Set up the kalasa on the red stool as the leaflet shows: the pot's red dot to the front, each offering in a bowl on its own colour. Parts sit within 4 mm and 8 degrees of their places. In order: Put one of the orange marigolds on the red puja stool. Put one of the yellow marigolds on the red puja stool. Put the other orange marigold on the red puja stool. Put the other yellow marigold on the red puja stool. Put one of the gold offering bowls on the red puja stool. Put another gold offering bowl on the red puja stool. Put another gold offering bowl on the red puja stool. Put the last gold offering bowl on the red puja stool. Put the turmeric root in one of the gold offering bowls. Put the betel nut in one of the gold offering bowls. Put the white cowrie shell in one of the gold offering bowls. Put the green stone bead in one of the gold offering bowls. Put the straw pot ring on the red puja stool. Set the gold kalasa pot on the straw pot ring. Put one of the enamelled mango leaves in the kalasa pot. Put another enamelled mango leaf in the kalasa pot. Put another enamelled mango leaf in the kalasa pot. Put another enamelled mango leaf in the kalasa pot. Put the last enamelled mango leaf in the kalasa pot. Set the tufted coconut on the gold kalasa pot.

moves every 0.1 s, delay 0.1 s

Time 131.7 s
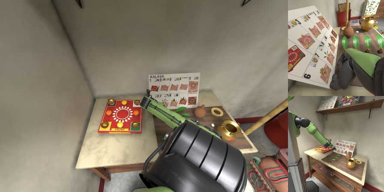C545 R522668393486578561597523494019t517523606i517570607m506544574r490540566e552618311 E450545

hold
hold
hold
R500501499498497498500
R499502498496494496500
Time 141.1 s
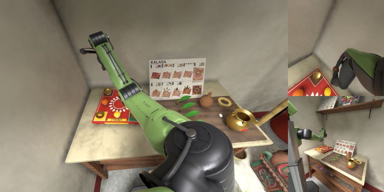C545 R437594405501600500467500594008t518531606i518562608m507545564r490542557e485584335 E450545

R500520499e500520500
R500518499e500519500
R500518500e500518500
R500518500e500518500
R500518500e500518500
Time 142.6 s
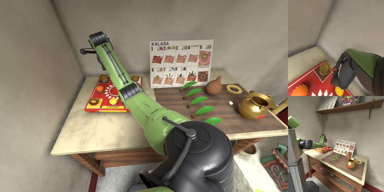C545 R437594405501600500467500594008t518531606i518562607m507545564r490542557e485585335 E450545

R500518500e500518500
R500514500e499516501
R500510500e499513501
R500507499e499508501
Re500504501
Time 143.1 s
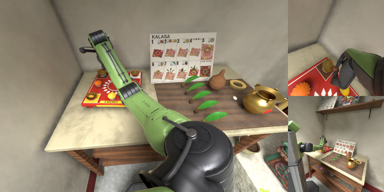C545 R437592405501600500467500594008t518531606i518562607m507545564r490542557e485584335 E450545

hold
hold
hold
R497502503500499500500
R493504506500498500500
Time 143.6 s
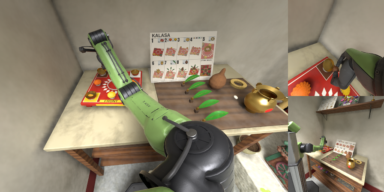C545 R437592405501600500467500594008t518531606i518562607m507545564r490542557e485583335 E450545

R489507509500497500500
R486508512500497501500
R488507510500498501500
R492505506501498500500
hold
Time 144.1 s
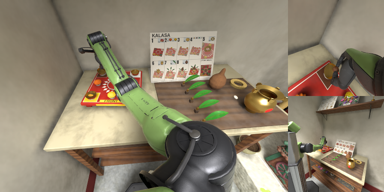C545 R431595410500600499462501593008t518531606i518562607m507545564r490542557e482578335 E450545

hold
hold
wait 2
R500505500
R499511500500501500500
R499516500
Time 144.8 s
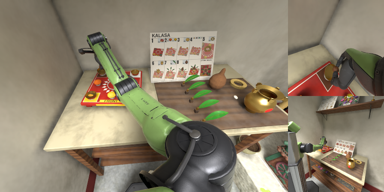C545 R430596410500600500462500592008t518531606i518562607m507545564r490542557e481578335 E450545

R500517500
R500513500
R500508500
R500504500
hold
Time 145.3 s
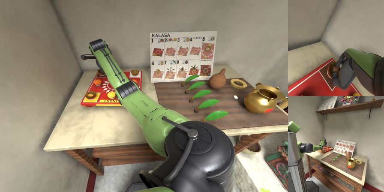C545 R430603411500600500462500593008t518531606i519562607m507545564r490542557e482582334 E450545

hold
Rt500501499i500498499
Rt500500501i500499500
Rt500498500i500501500
Rt500497500i500503500
Rt500497500
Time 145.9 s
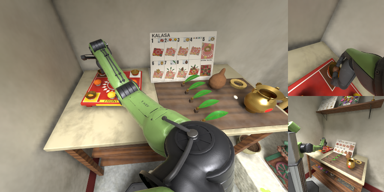C545 R430603411500600501462499593009t518530606i518562607m507545564r490542557e482582335 E450545

Ri500503500
Rt500498501i500503501
Rt500498500
Ri499503501
Rt500498500
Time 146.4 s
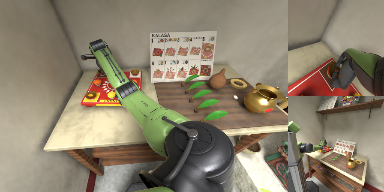C545 R430603411500600501462499593012t518528606i519565607m507545564r490542557e482582335 E450545

Rt500498501
Ri500502501
hold
hold
hold
R500495500i500502502
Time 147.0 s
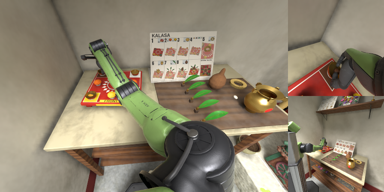C545 R430603411500600501462499593014t517527606i518566607m507545564r490542557e482582335 E450545

R500487500499500500500t501499502
R500479500t500500501i500500501m500500502r500500501
R500479499t500501500i500499499m500499505r500499504
R500486500i499499499m500500506r500499505
R501496501500500500500m499500506r500499506
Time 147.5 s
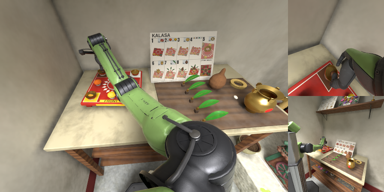C545 R430596410500600500462500593015t518526607i518567608m507544566r490542559e481578335 E450545

Rm499500505
R500500500r500499503
hold
Rr500500501
R499500499m500500501
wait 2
Rt500498504i500504506m500500504
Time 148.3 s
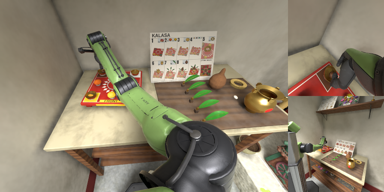C545 R430595410500600500462500593013t518527607i517567608m506544574r490540566e481577336 E450545

Rt500488513i500515515m499505523
Rt500475517i502528517m499528544
Rt499467512i505531509m500552544
Rt500474504i503519502m501552527
Rt498486500i505510499m501536508
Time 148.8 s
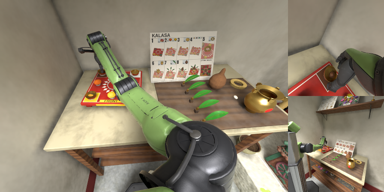C545 R430595410500600500462500593077t517498625i520599625m505580623r490540566e481577336 E450545

Rt498494498i503504499m501518500
Rt498497499
Rt499504501i501498501m500499500
R500499500500502502500t499509501i500491500m500488500
R500499499500506504500t500513501i500490500
